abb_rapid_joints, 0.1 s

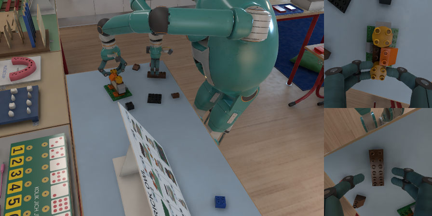R joints 80 55 -84 135 66 -80 30, 295 -129 36, 1 -1 -100, 36 93 0, 56, tips 0 -37 135, 12 36 136, -12 35 136. L joints 113 10 -106 53 -62 69 72, 511 -93 80, -6 0 -100, 97 23 -6, 24, tips 0 23 128, 12 -18 130, -12 -18 130. Torso joints 452. Base. Camera 664 995 804, -26 -71 -65, -95 32 3
T_ROB_R: MoveAbsJ [79.9,55.5,-84.4,134.8,66.0,-80.4,30.2], vmax, fine, tool0;
T_ROB_R: g_MoveTo 55.9;
T_ROB_R: Set_thumb [0.0,-37.2,135.0];
T_ROB_R: Set_index [11.5,36.2,135.7];
T_ROB_R: Set_middle [-11.5,35.4,136.0];
T_ROB_L: MoveAbsJ [113.2,10.3,-105.7,53.2,-61.9,68.9,72.0], vmax, fine, tool0;
T_ROB_L: g_MoveTo 23.9;
T_ROB_L: Set_thumb [0.0,23.0,127.8];
T_ROB_L: Set_index [11.5,-17.6,130.1];
T_ROB_L: Set_middle [-11.5,-18.4,130.1];
Set_torso [452.2];
Set_base [0.0,0.0,0.0];

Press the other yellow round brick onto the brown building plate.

T_ROB_R: MoveAbsJ [79.4,55.1,-84.8,135.4,64.8,-80.7,31.2], vmax, fine, tool0;
T_ROB_R: g_MoveTo 46.6;
T_ROB_R: Set_thumb [0.0,-32.2,130.0];
T_ROB_R: Set_index [11.5,31.2,130.7];
T_ROB_R: Set_middle [-11.5,31.4,131.0];
T_ROB_L: MoveAbsJ [114.7,10.6,-107.1,56.4,-63.8,67.0,74.9], vmax, fine, tool0;
T_ROB_L: g_MoveTo 8.6;
T_ROB_L: Set_thumb [0.0,22.0,127.8];
T_ROB_L: Set_index [11.5,-16.6,130.1];
T_ROB_L: Set_middle [-11.5,-17.4,130.1];
Set_torso [451.4];
Set_base [0.0,0.1,0.0];
